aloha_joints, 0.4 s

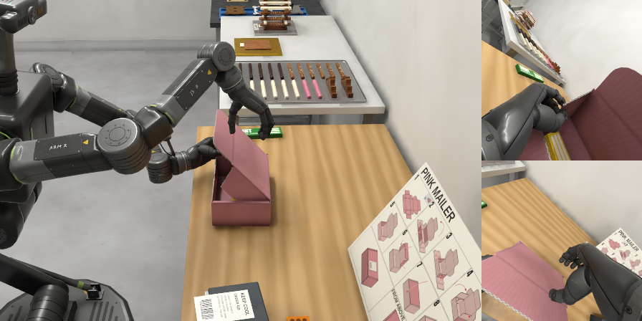R joints 106 6 -65 54 61 -94 40, 650 -29 243, -14 -1 -99, 99 5 -14, 60, tips 15 9 125, 21 84 126, 4 84 126, -13 85 121, -27 87 110. L joints 55 22 -72 101 -42 -92 173, 614 103 103, 97 -25 3, -25 -97 -5, 0, tips 20 -47 120, 24 -60 122, 3 -60 120, -12 -75 121, -28 -77 109. Torso joints 197. Base. Camera 592 -1201 896, 3 84 -54, 100 -3 0
[0.957, 0.390, -1.254, 1.760, -0.739, -1.607, 3.014, 0.00, 0.020, -0.047, 0.120, 0.024, -0.060, 0.122, 0.003, -0.060, 0.120, -0.012, -0.075, 0.121, -0.028, -0.077, 0.109, 1.857, 0.103, -1.143, 0.943, 1.070, -1.635, 0.691, 0.62, 0.015, 0.009, 0.125, 0.021, 0.084, 0.126, 0.004, 0.084, 0.126, -0.013, 0.085, 0.121, -0.027, 0.087, 0.110, 0.197, 0.000, 0.000, 0.000]

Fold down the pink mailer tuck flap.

[0.955, 0.390, -1.253, 1.758, -0.727, -1.602, 3.012, 0.00, 0.024, -0.075, 0.100, 0.021, -0.046, 0.116, 0.005, -0.047, 0.114, -0.012, -0.075, 0.121, -0.028, -0.077, 0.109, 1.860, 0.035, -1.147, 0.891, 1.051, -1.620, 0.713, 0.62, 0.015, 0.009, 0.125, 0.021, 0.084, 0.126, 0.004, 0.084, 0.125, -0.013, 0.085, 0.122, -0.027, 0.087, 0.110, 0.197, 0.000, 0.000, 0.000]
